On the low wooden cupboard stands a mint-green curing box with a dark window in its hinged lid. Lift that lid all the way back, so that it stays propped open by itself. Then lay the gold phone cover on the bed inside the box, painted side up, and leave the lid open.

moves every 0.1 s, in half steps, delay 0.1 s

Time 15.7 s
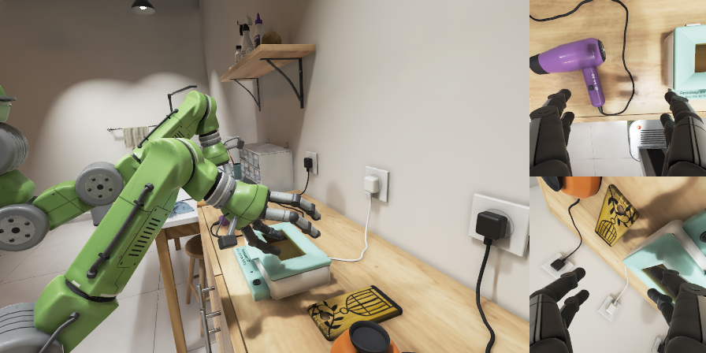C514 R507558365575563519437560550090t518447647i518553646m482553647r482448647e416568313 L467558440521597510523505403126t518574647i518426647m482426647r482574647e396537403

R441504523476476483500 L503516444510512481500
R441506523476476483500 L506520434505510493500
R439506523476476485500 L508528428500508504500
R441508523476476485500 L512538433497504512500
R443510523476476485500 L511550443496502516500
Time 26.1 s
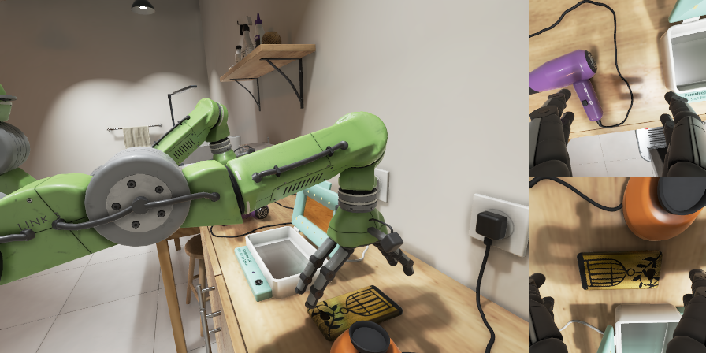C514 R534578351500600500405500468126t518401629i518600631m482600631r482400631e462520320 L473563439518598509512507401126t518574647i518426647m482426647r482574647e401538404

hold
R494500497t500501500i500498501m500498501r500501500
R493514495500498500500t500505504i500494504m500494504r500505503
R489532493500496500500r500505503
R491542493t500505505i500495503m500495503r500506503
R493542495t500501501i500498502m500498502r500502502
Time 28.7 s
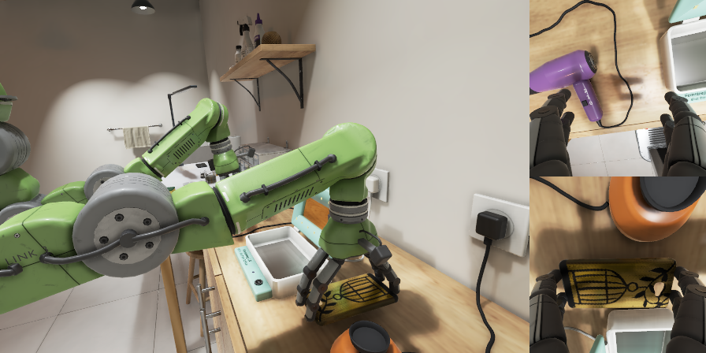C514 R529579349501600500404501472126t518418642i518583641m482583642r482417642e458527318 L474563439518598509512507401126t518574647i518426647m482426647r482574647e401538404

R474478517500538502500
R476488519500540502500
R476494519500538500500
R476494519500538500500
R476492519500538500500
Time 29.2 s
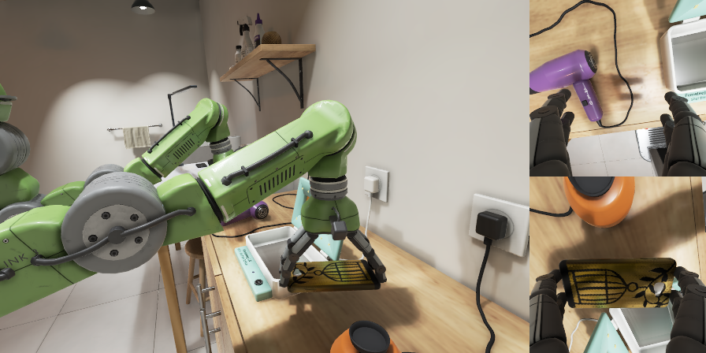C514 R522573354500600500400500506126t518418642i518583641m482583642r482417642e454528320 L474563439518598509512507401126t518574647i518426647m482426647r482574647e401538404

R476492517500538502500
R476494517500538502500
R476494519500538500500
R475496523500538500500
R477496525500538500500
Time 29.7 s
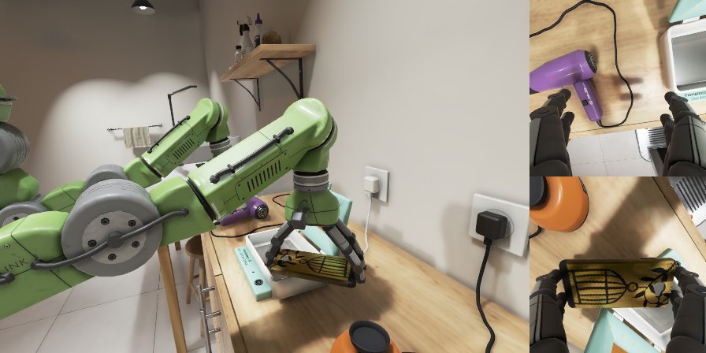C514 R516572359500600500409500542126t518418642i518583641m482583642r482417642e451530323 L474563439518598509512507401126t518574647i518426647m482426647r482574647e401538404

R476498533500538500500e494500517
R475500539502538502500e493494521
R476502548502538502500e495494526
R478504552500538500500e494498530
R477506558500538500500
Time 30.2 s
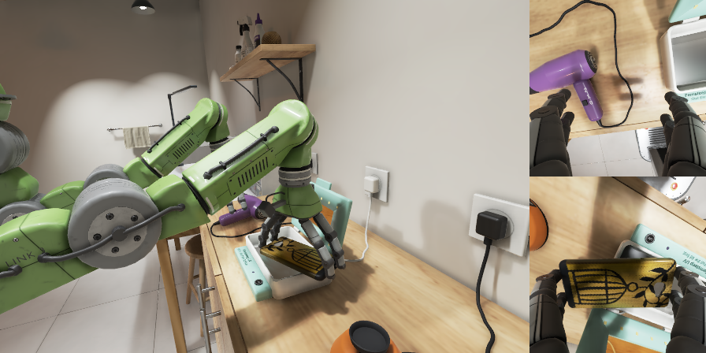C514 R510572370500600500430500572126t518418642i518583641m482583642r482417642e448531328 L473563439518598509512507401126t518574647i518426647m482426647r482574647e401538404

R477506562500538500500
R479508560500536498500
R480508554502532498500t500513505i500482507m500483506r500519507
R483504542502526500500
R489502529502518500500
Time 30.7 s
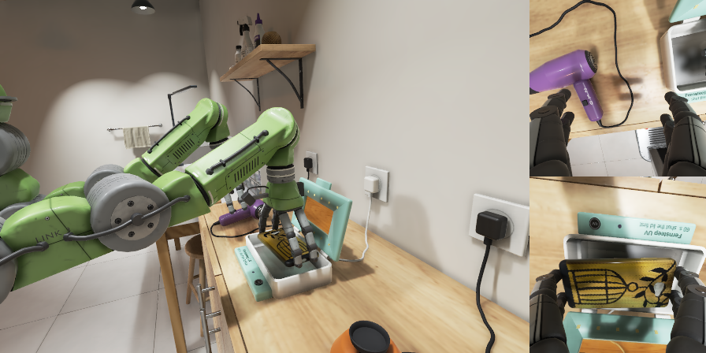C514 R505574386500600500459500591126t518418642i518583641m482583641r482417642e447531338 L473563439518598509512507401126t518574647i518426647m482426647r482574647e401538404

R492500515502510500500
hold
hold
hold
hold
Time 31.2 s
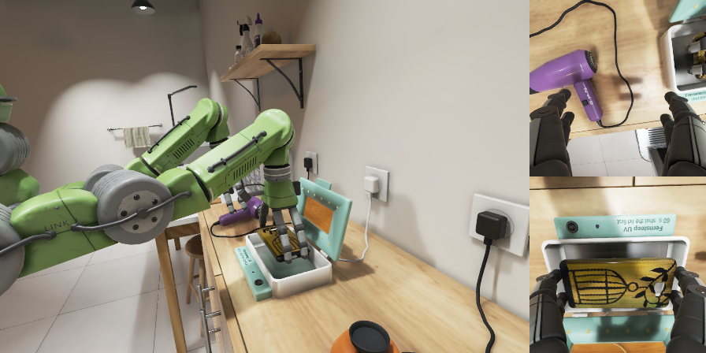C514 R503575391500600500467500595126t518418642i518583641m482583641r482418642e447530341 L473563439518598509512507401126t518574647i518426647m482426647r482574647e401538404

hold
R499500494
hold
R498498496
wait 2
R498518498
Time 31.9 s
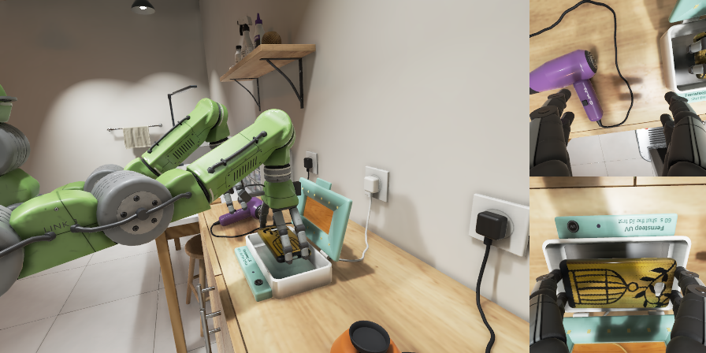C514 R503575390500600500467499594126t518418642i518583641m482583641r482418642e447531340 L473563439518598509512507401126t518574647i518426647m482426647r482574647e401538404

R498538498
R498548496500500498500
R498546496
R498536498
R498522498t500509503i500487505m500487505r500514505
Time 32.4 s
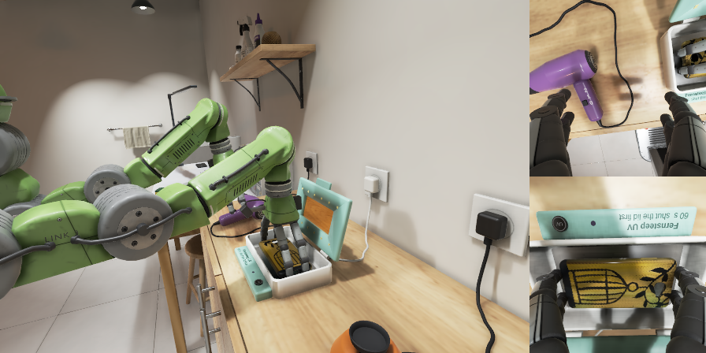C514 R504585390500600500467500595126t518418642i518583641m482583641r482418642e446537340 L473563439518598509512507401126t518574647i518426647m482426647r482574647e401538404

R498512498t500503501i500496502m500496502r500505502
R498502498500500500500t500499500i500501500m500501500r500499500
Rt500499499i500501499m500501499r500499499
Rt500498499i500501499m500501499r500498499
Rt500498498i500502498m500502498r500498498
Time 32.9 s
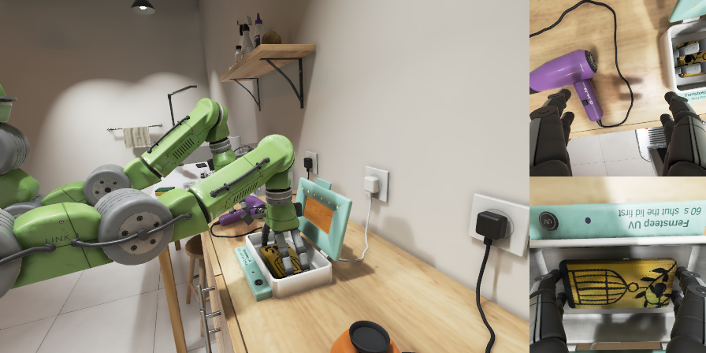C514 R504588391500600500467500595126t518416641i518585640m482585640r482416641e446538340 L473563439518598509512507401126t518574647i518426647m482426647r482574647e401538404

Rt500494496i500506496m500506496r500494496
Rt500493494i500506495m500506495r500494495
Rt500495496i500504497m500504497r500496496
Rt500499499i500501499r500498499
hold
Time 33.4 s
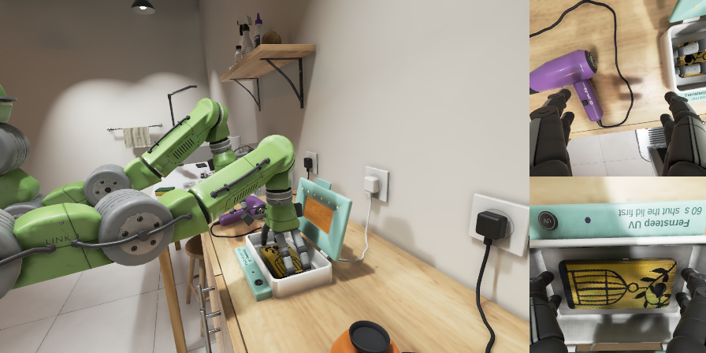C514 R504588391500600500467500595126t518409635i518591636m482591636r482409636e446538340 L473563439518598509512507401126t518574647i518426647m482426647r482574647e401538404

hold
R498476496
R496452496
R495428493
R489416489500500498500
R473414473501500494500 L498498498
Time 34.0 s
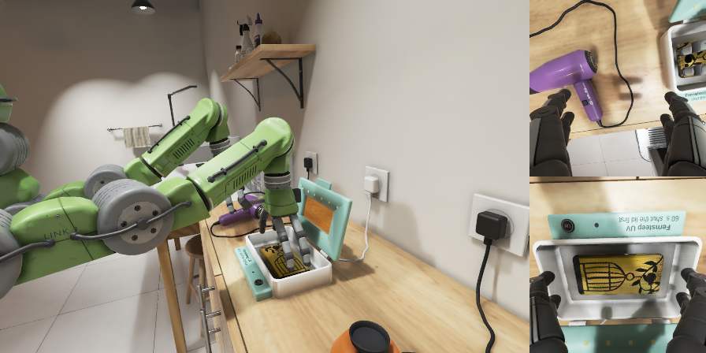C514 R503577390501600500467500595126t518410636i518590636m482591636r482409636e447534340 L473563439518598509512507401126t518574647i518426647m482426647r482574647e401538404

R457424457503500492500
R448436448503500492500
R448450448501500492500
R459466459501500494500
R471478470500500498500
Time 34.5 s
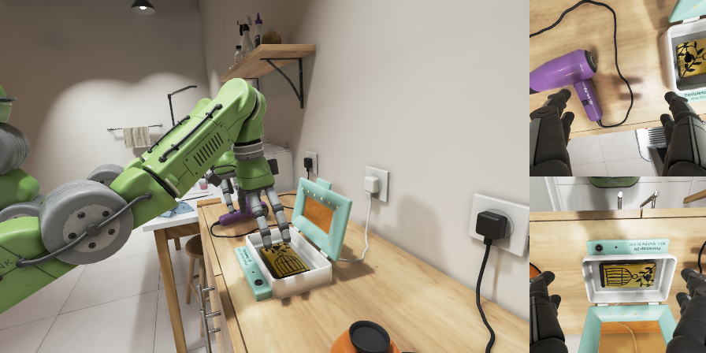C514 R492559379509599504468499595126t518410636i518590636m482591636r482409636e436531332 L473563439518598509512507401126t518574647i518426647m482426647r482574647e401538404

R486490484
R495496493498500500500e493478493 Le502502500
R498498498
hold
hold
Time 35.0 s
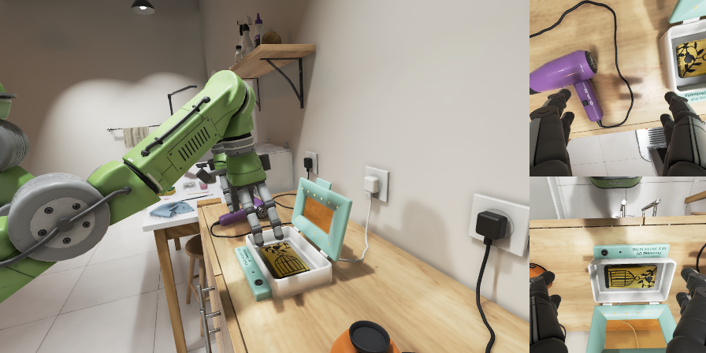C514 R490557376510599503468500595126t518410636i518590636m482591636r482409636e431527327 L474563439518598509512507401126t518574647i518426647m482426647r482574647e401538404

hold
hold
R498500498
R498500500
hold
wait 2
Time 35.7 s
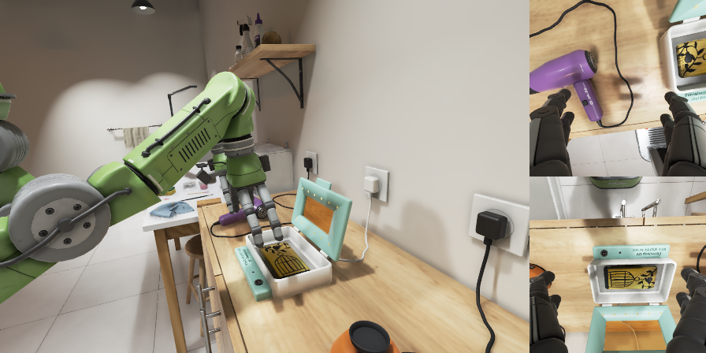C514 R490557377510599503468500595126t518410636i518590636m482591636r482409636e431528328 L473563439518598509512507401126t518574647i518426647m482426647r482574647e401538404

hold
hold
hold
hold
hold
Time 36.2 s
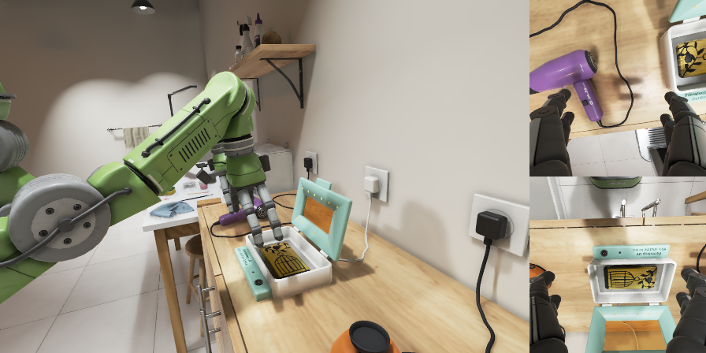C514 R490557377510599503468500595126t518410636i518590636m482591636r482409636e431528328 L473563439518598509512507401126t518574647i518426647m482426647r482574647e401538404

hold
hold
hold
hold
hold
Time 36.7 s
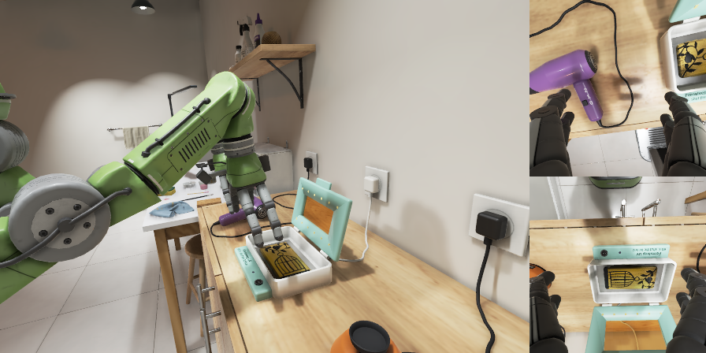C514 R490557377510599503468500595126t518410636i518590636m482591636r482409636e431528328 L473563439518598509512507401126t518574647i518426647m482426647r482574647e401538404

done
